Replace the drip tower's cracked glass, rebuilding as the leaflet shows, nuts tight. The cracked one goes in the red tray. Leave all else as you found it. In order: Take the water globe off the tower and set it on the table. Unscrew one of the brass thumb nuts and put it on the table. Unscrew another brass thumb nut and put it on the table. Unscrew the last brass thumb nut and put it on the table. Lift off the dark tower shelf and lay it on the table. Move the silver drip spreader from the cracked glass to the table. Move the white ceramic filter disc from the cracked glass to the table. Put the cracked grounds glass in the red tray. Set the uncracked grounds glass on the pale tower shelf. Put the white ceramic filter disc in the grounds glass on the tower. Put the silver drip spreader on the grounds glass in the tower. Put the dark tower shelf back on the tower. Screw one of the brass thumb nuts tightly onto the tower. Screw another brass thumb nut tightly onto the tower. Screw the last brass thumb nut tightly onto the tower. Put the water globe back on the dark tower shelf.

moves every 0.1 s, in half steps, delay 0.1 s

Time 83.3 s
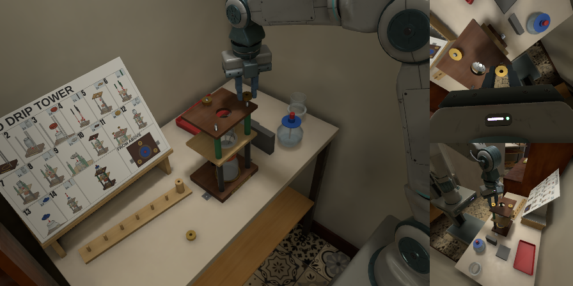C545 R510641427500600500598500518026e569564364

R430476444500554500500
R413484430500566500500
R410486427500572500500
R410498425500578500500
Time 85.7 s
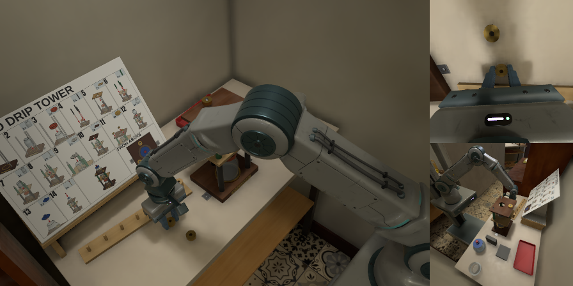C545 R454715381500600500432500427026e515597353

R500504500
hold
hold
R502504500500500500514
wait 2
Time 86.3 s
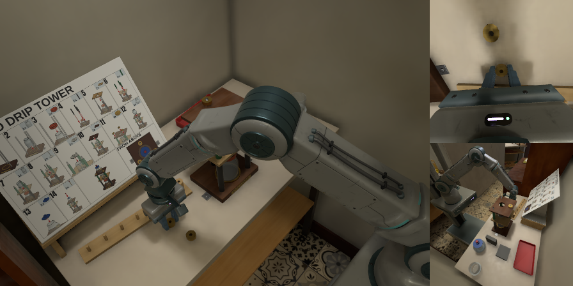C545 R454715381500600500431500427026e514598353

hold
hold
hold
R500486500
R500468500500502500500
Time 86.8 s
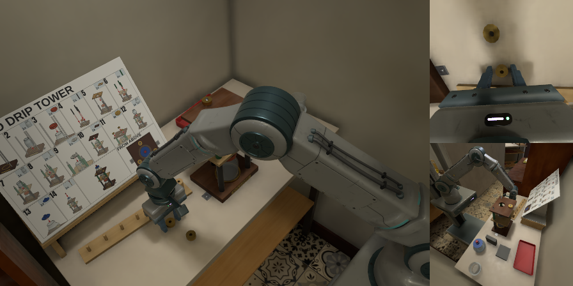C545 R454716381500600500431500427040e514598353

R504440504500516500500
R507420511500536500500
R514404522500564500500
R517398528500586498500
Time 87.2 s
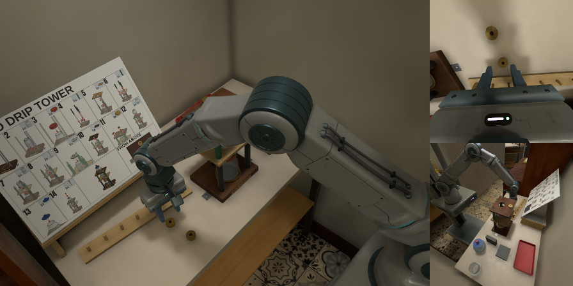C545 R455702383500600500420500440040e518592351

R519398532498598498500
R519398532498600498497
R521398532500602500500
R521398532500602498500
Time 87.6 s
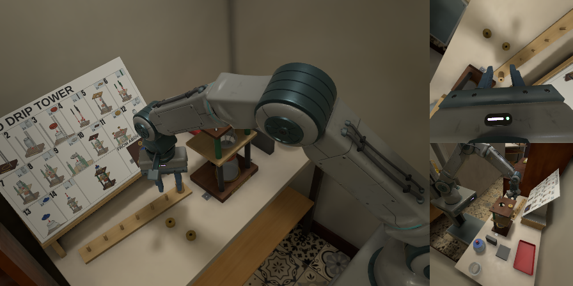C545 R459681389500600499400500504037e523584346

R521398532500600498500
R520400534500600498500
R520404534500600498500
R524410539500600498500
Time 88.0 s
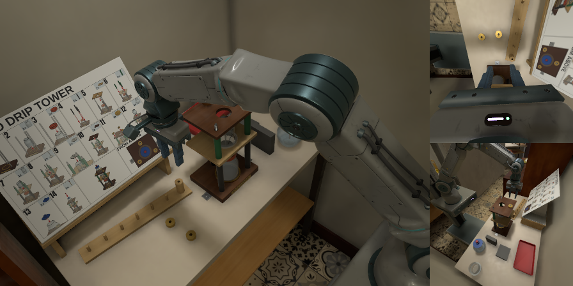C545 R463660396500600500427500568037e528578342

R527422547500600498500
R532432552500602500500
R537446561500602500500
R541460569500600500500e490512519
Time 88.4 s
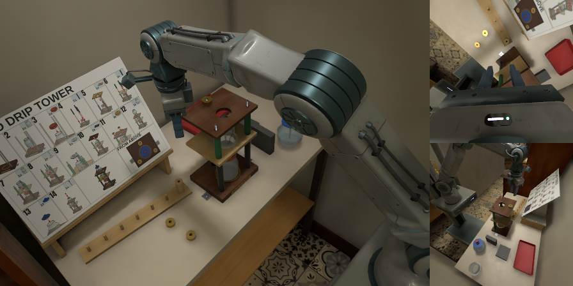C545 R468645406499600500490500599037e530577343

R547476580498600498500e485518528
R551490586498600498500e486522539
R552496588500596498500
R549500582500586498500
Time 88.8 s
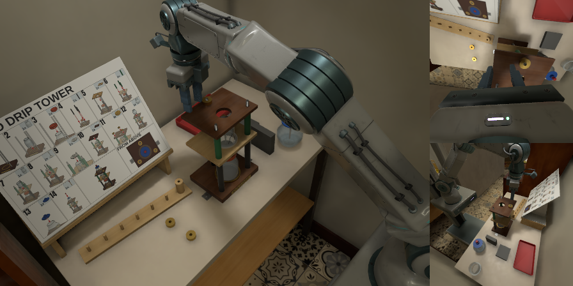C545 R478640422500600500557500582037e528580348

R536500560500566500500
R524502541500542500500e490520519
R512500517502520500500e489514505
Re492508499
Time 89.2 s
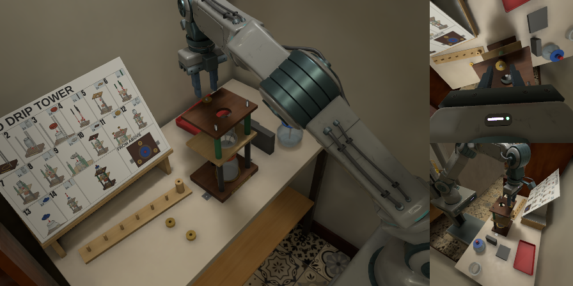C545 R485640434500600500585500552037e526584356

R500500500
R500500500500500500500
hold
R500500500
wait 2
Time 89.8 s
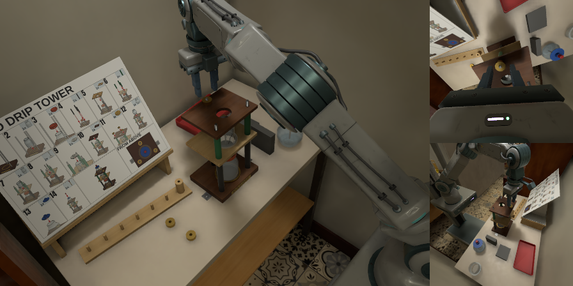C545 R485640434500600500586500551037e525586355

R500508498
R499518494500498500500
R499528492
R499530494498498500500
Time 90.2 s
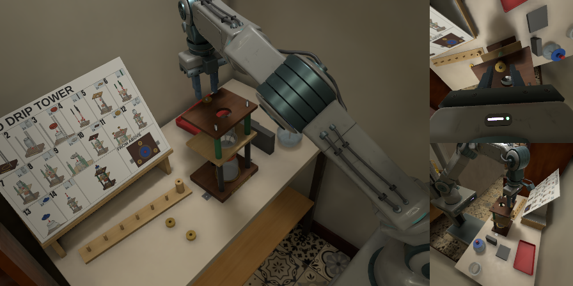C545 R484643433500600500585500552037e525586355

R500526496
R500522500
hold
R500504500
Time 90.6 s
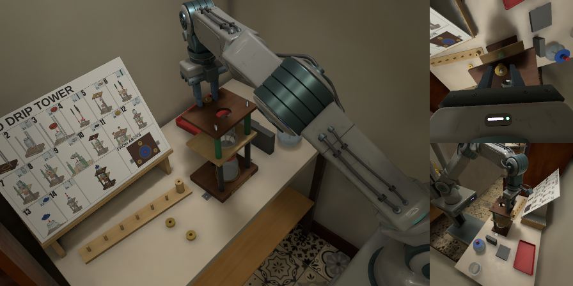C545 R484648432500600500585500553037e524586354

hold
hold
R500500500500500500463
hold
hold
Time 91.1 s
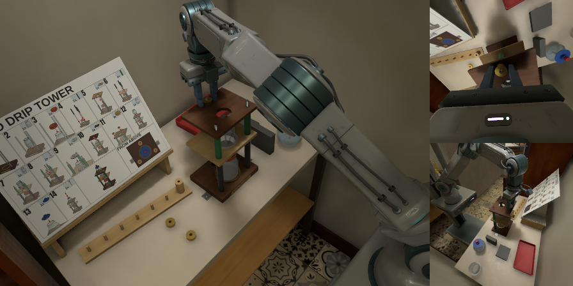C545 R484648432500600500585500553026e524586354

hold
R500500500502476500500
R500500500502434500500
R500500500502402500500
